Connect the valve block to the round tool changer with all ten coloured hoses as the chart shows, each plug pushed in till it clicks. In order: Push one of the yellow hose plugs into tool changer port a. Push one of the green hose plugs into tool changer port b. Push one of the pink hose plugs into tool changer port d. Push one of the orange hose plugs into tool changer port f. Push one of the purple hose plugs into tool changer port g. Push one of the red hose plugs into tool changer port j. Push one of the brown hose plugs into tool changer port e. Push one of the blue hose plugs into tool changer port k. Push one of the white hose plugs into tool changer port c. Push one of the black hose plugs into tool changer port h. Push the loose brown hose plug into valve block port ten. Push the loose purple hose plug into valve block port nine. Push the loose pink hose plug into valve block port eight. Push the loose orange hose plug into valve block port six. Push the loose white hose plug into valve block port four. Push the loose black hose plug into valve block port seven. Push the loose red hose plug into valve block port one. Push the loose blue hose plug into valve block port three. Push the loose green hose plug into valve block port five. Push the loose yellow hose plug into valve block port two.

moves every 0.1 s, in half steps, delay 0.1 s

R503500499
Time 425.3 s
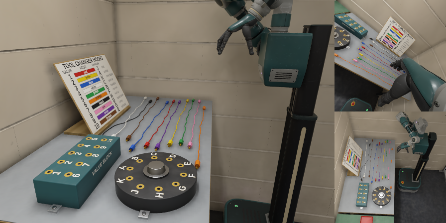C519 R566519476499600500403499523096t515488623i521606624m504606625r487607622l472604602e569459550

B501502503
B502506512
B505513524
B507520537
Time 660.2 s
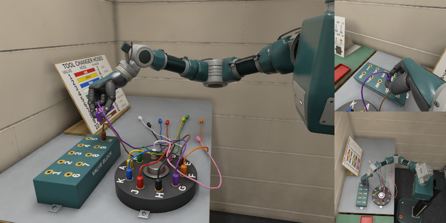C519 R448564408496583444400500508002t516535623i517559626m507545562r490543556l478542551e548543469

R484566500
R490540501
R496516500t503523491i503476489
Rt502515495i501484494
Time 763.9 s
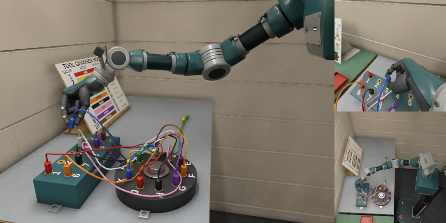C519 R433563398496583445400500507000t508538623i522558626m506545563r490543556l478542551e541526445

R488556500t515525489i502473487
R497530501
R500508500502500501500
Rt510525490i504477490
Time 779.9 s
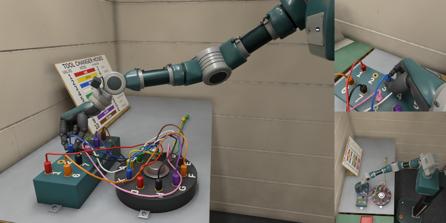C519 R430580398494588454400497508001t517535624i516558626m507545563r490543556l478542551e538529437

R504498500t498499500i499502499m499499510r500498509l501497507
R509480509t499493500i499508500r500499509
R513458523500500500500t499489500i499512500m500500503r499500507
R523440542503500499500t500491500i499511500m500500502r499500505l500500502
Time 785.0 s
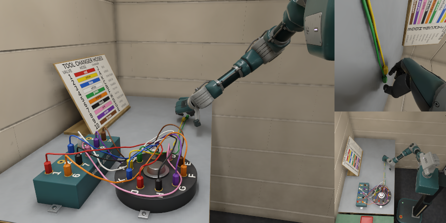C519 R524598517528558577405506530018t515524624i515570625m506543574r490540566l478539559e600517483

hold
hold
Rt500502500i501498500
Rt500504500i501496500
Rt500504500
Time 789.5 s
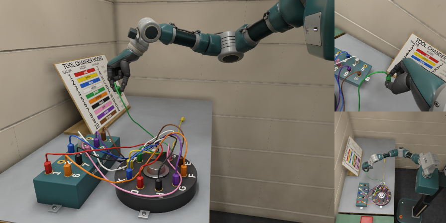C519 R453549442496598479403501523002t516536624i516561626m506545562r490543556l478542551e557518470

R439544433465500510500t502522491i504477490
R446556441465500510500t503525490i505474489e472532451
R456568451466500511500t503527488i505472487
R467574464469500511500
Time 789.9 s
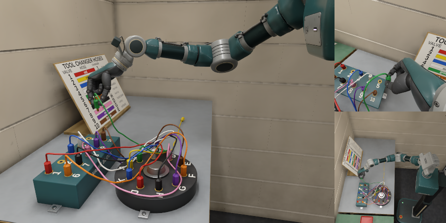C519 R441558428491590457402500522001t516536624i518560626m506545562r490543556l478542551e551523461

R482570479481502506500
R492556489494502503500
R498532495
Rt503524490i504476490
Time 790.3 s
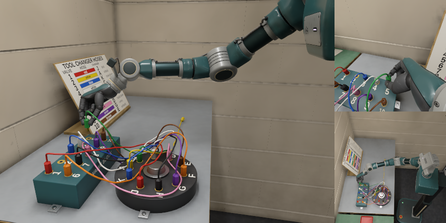C519 R435572423487582444402499522001t516536624i516560626m506545562r490543556l478542551e549529453

R504500497t501516494i502484494r500501500
Rt501512496i502487496
hold
hold
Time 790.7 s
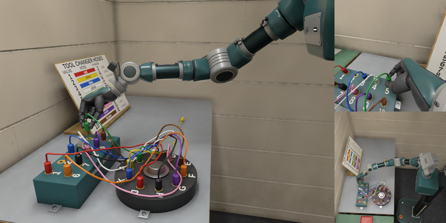C519 R435573423486582444403499522002t516536624i515561626m506545562r490543556l478542551e549530452

hold
hold
R502498496
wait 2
R502506496497500501500
R503512499
R503512499
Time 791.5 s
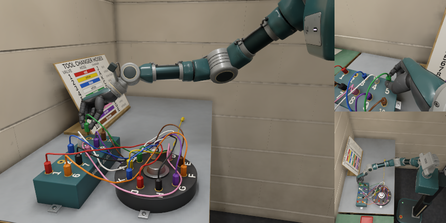C519 R435574422486581443403499522002t516536624i516561626m506545562r490543556l478542551e549530452

R501508498
R502508496
R502508496
R502510496
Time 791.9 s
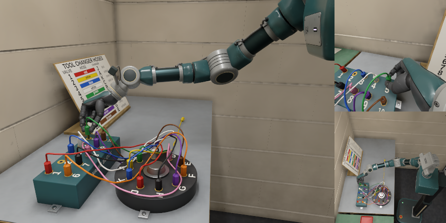C519 R435577423486581443402499522002t516536624i516561626m506545562r490543556l478542551e549531451

R503510499
R503506499
R504504497500500500500t501514495i502485495
R502504496t501517494i503482494
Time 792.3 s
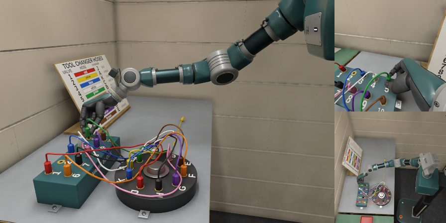C519 R435578423486581443403499522002t516536624i515561626m506545562r490543556l478542551e549531450

Rt501520492i503480492
Rt501522491i504477491
R504504497502500501500t502528487i505471487
R505510498502500508500t503532484i507467484
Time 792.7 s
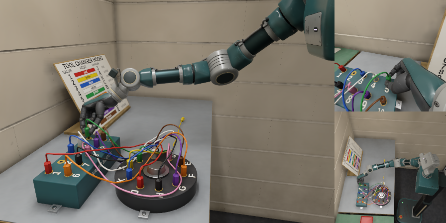C519 R435578423485581443403498522001t516536624i516560626m506545562r490543556l478542551e549531450

R509518500502500517500t503533484i507467483
R512526500505500523500
R512530500506500522500i507466482
R510532499504500514500
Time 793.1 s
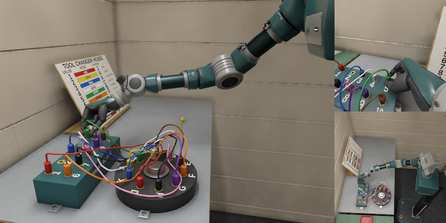C519 R436580423474579445404484522000t520538623i515560626m506545562r490543556l478542551e553535450

R508536498503500504500t498530484
R508538498t498530485i507465482
R510540499
R508538498
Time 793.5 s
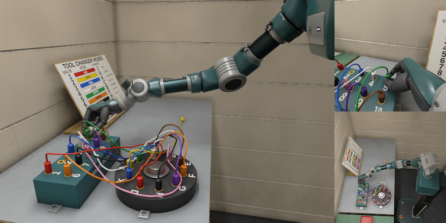C519 R436581423469578445405478522000t524540623i516561626m506545562r490543556l478542551e555537449

hold
hold
hold
R506514494501500498500t496521491i505473488
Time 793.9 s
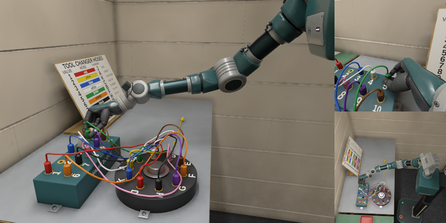C519 R436583424470578445405478522000t526540622i515560626m506545562r490543556l478542551e555537448

R505502496t498507497i502490497
R504500497t500499500i500501500
R504498497500500500500i499500500
R511478506t499500500i499501500
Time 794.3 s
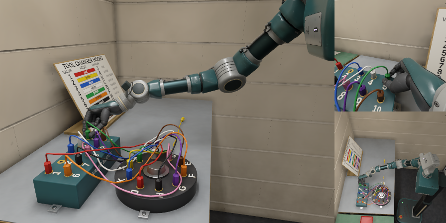C519 R436583424470578445405479522001t527538623i516562626m506545562r490543556l478542551e555538449

R519454519t499500500i500501500
R533432536503500499500t499496500i500504499m500500501e529476555
R545426547507500495500t494488501i500508499m500500502r500499502l500499501e538470564
R551428553518500492500t492489501i500506499m500499507r500498506l501498505
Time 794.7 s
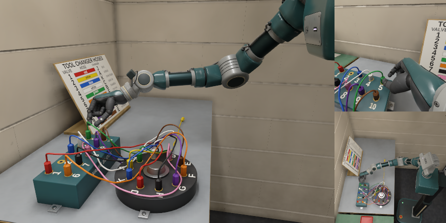C519 R441572430470579447405478522004t526535623i515565626m507545563r490543556l478542551e560536456

R555438555529502488500t492492501i500503500m500499505r500498504l500498504
R558448557534502487500t495496500m500500506r500498506l501499506
R562458558535502485500t497498500m500500505r500499505
R566466563535504485500t498499500m500500505l501499504
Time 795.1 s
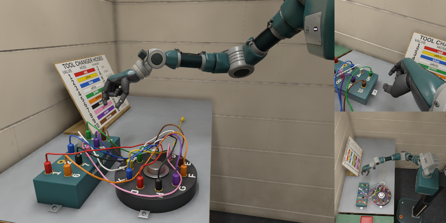C519 R455559446477592469404483520017t517525624i515570625m507544571r490540564l479539558e572527471

R571474566537504486500r500500502l500500502
R575482568535502485500r500500501l500500501
R575488568535502485500
R574496570535502485500
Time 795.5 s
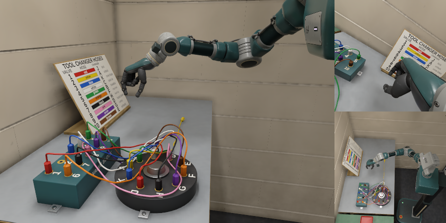C519 R469555460485598492403487519017t516524624i515570625m507544574r490540566l479539560e579521478

R576502569535504485500
R576508569535504485500
R576514566535504485500
R572520564535504485500
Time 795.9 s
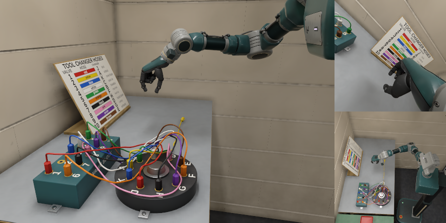C519 R486556477496598518402492519017t516524624i515570625m507544574r490540566l479539560e591513484

R571526562536504483500
R566532559535504485500e535476510
R563536555535504485500
R559544550535504485500
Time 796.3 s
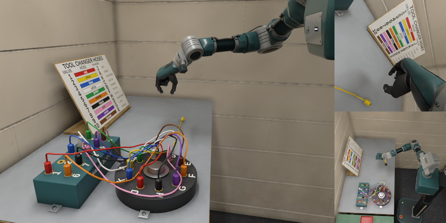C519 R501562492507590544402497521017t516524624i515570625m507544574r490540566l479539560e601508487

R555550546535504485500
R547554539534504484500
R540558531535502485500
R534564525535502485500
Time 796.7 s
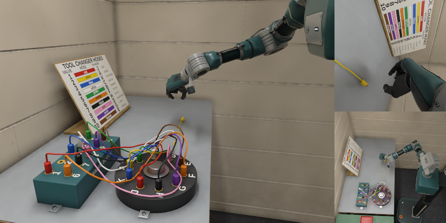C519 R514574504519571567403504524017t516524624i515570625m507544574r490540566l479539560e604511486

R526568519533504486500
R517564511521504491500
R510552503511502497500
R507530499
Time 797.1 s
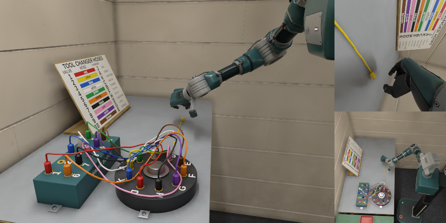C519 R518588508526558577404506527017t516524624i515570625m507544574r490540566l479539560e602520481

hold
R501498498
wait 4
R499498497
R498498499
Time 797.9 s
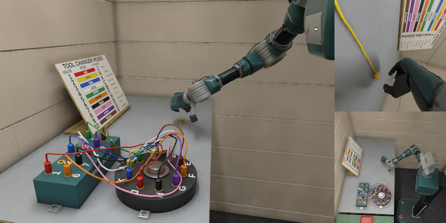C519 R518589508526558578404506527017t516524624i515570625m507544574r490540566l479539560e601521481

hold
hold
R502498496
R502500496
R502512496
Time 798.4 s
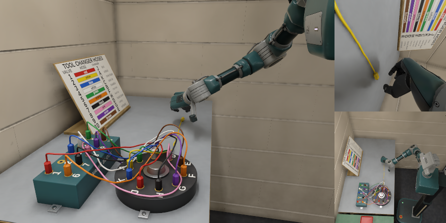C519 R518589508526558578404506527017t516524624i515570625m507544574r490540566l479539560e601521481

R502526496501498498500
R501536498
R503538499e489514492
R504536497
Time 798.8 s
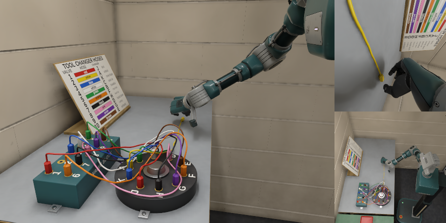C519 R518595508526557578404507527017t516524624i515570625m507544574r490540566l479539560e600523479

R502530496
R502518496
R502506496
hold
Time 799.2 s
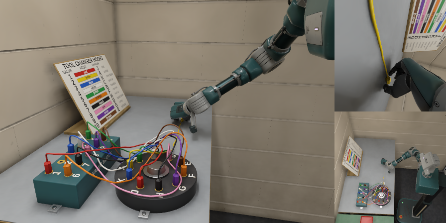C519 R518600508525557578404506527017t516524624i515569625m507544574r490540566l479539560e599526478

hold
Rt500504500i501495500
hold
Ri501495500
Rt499503501i501494500
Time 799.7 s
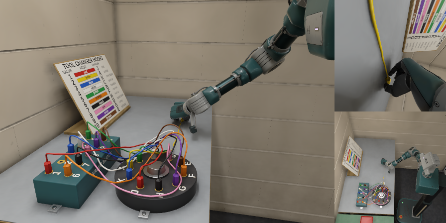C519 R517600508525557578404506527013t516528624i515568626m507544574r490540566l479539560e599526477

Ri501493500
Rt500504500i501493499
Rt500506499i501491499
Rt500506499i501491499
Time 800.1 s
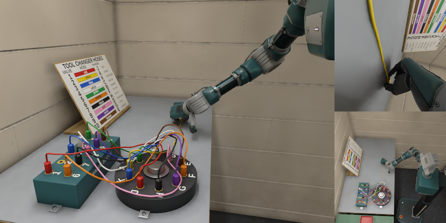C519 R517600508525557578404506527009t515531625i515566626m507544574r490540566l479539560e599526477

Ri501491499
Rt500499500i501494499
Rt501509497i503484495m500500499r500500499l500500499
Rt502520492i505475490m500500497r500500497l501500497
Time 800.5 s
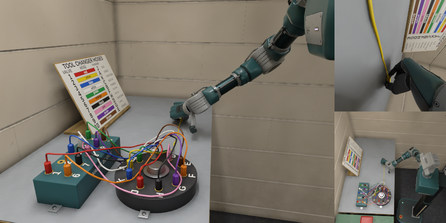C519 R517600508525557578404506526005t515533624i515564627m507544574r490540566l479539560e599526477

Rt503527489i506469486
Ri505471486m500500497r500500497l501500497
Ri503471486m500500497r500500497l501500498
Rm500500497l500500498
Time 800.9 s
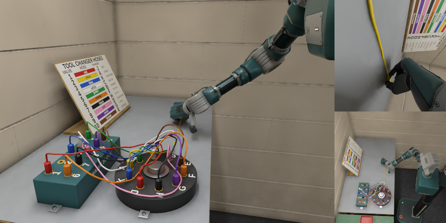C519 R517600508525557578404506527001t514536623i515560626m507544570r490540562l479539556e599526477

R505488496t505525489m500500497r500500497l500500498
R502462492i505472487m500500497l500500498
R494428485495500502500t503522491i504475490m500500497r500501497l500501498
R487406474484500505500t501514495i502483494m500500497l500501498
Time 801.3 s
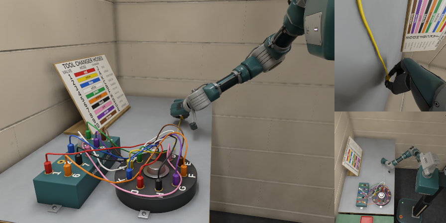C519 R518595507525558578404507526001t516536624i516560626m507544566r490540559l479539554e600524479

R478398465476500507500t500512496i502486495m500500497l500501498
R470402454472500510500t501515495i503483494m500501498r499501499
R463410446470500509500t501519493i503480492l500501499e489466517
R456418438471500507500t501522491i504478491r500501499e478478511
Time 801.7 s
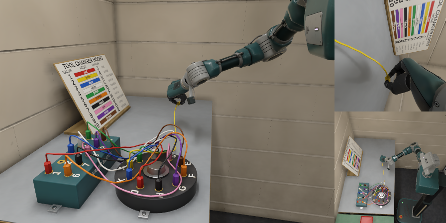C519 R512575499521572566403505525002t517535624i516560626m507545563r490541557l478541552e602515484

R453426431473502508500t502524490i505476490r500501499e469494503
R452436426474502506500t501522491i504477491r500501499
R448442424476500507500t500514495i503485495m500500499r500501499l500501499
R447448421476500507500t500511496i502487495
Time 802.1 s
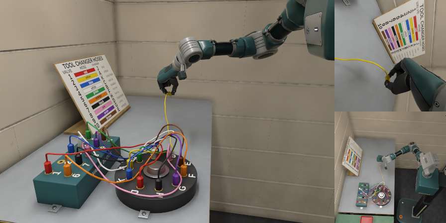C519 R500558481516587548403505524002t516535624i520560626m507545563r490542556l478542551e593514484

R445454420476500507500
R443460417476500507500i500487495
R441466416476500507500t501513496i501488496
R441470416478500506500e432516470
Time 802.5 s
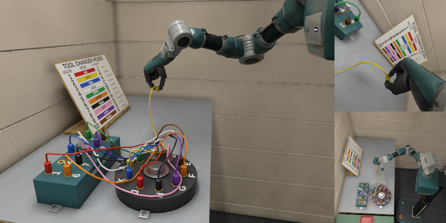C519 R487550463511595530403504523003t516534624i516559625m507545562r490543555l478542550e578519479

R442474414478500506500e431512467
R442478414477502508500
R440482413476500507500
R440486413476500507500
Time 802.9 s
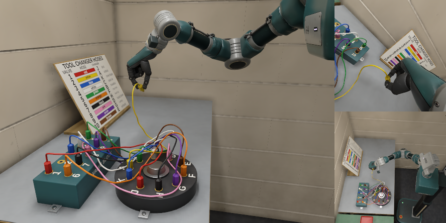C519 R475546446507598516403503523003t516535624i516560626m507545562r490543555l478542550e567522473

R440492413477500508500
R440496413477500508500
R438500414476500507500
R438506414476500507500t502514495i502487495m500500501l500500501
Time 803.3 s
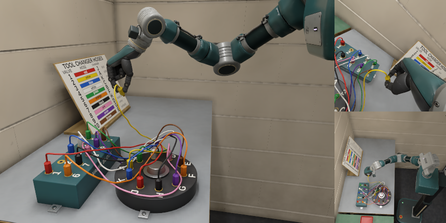C519 R459545424502600496402502522003t516535624i516560626m507545562r490543555l478542550e551526459

R439512415475500509500t502517494i503484494
R441516416472500510500t502519493i503481493e467512448
R442524418472502510500t503522491i504479491
R441532420472502510500t503524490i505476490
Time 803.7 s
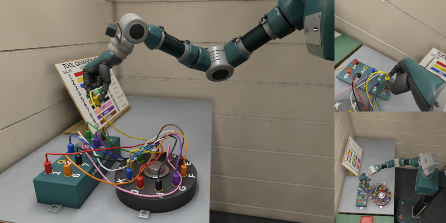C519 R447547408497597478402502522002t516535624i516559625m507545563r490543556l478542551e545528449

R444546424469500511500t503527488i505474488
R445556429466500511500
R453568440467502510500
R463578455470502509500
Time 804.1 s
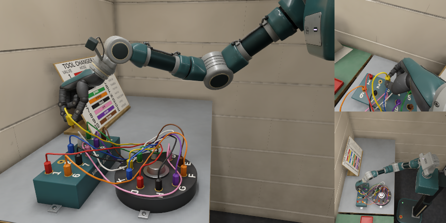C519 R434558391491589456402500521001t516536623i516559625m507545563r490543556l478542551e541532436

R473578470477502508500
R485566485488502505500
R496544495
R500520500t502523490i504477490
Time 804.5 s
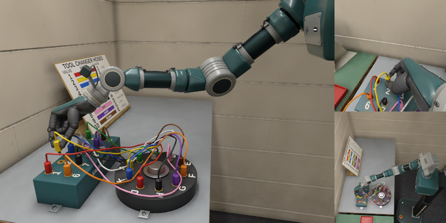C519 R428573385487582444402500522001t516536623i516559625m507545563r490543556l478542551e540535427

Rt502520492i504479492
Rt501512496i501487496m500500499l501500499
Rt502511497
Rl501500500
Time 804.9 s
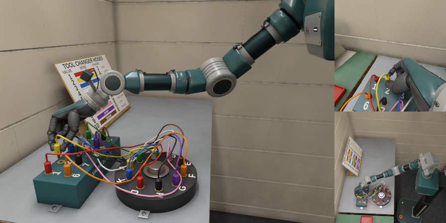C519 R428574385487582444402500522002t515536623i518560626m507545562r490543555l478542551e540536427

Rt503512496i501487496
hold
hold
hold
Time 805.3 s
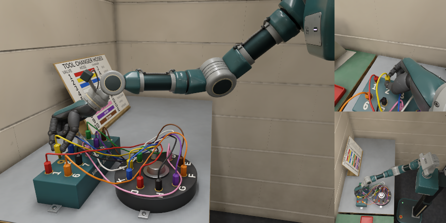C519 R428574385487582444402500522002t517535624i516560626m507545562r490543555l478542551e540536427

hold
R504500497
hold
hold
R502498496t500512497i502485495m500500501
